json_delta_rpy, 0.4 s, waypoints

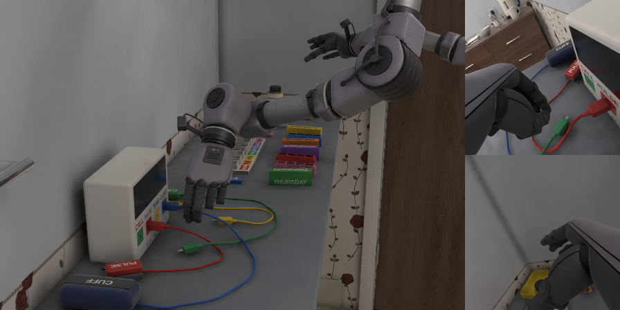R 520 -226 261, 87 27 -42, 39 -89 23, 96, tips 15 -12 123, 26 105 124, 5 106 125, -16 106 122, -40 102 103. L 282 599 75, 11 12 -99, 48 -88 -5, 0, tips 16 -49 120, 21 -57 123, 5 -50 122, -12 -43 56, -28 -40 51. Base. Camera -430 1417 541, 58 -76 -31, -80 -60 -1

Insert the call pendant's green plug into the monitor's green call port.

{"right": {"position": {"x": -0.1, "y": 0.1, "z": -0.1}, "rotation": {"roll": -0.1, "pitch": -0.1, "yaw": 0.0}}, "left": {"position": {"x": -1.6, "y": 41.5, "z": -16.1}, "rotation": {"roll": -0.3, "pitch": 0.4, "yaw": -2.0}, "thumb": {"thumb_x": -1.0, "thumb_y": 7.6, "thumb_z": 4.9}, "index": {"index_x": 0.0, "index_y": -1.2, "index_z": 2.1}, "middle": {"middle_x": 0.0, "middle_y": -1.3, "middle_z": 3.8}, "ring": {"ring_x": 0.0, "ring_y": 3.0, "ring_z": 11.0}, "little": {"little_x": 1.0, "little_y": 3.0, "little_z": 9.0}}, "base": {"forward": 0.1, "left": 0.0, "turn_left": 0.0}}
